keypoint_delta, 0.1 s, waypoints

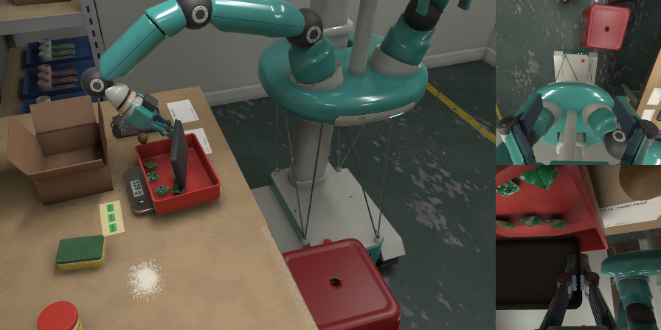R -181 687 920, 74 68 3, -4 0 100, 2. L 424 362 939, 0 100 0, -95 0 -32, 96. Camera 789, 1 65 76, 100 -1 0

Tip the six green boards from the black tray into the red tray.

R499490500502498504502498495 L500500500
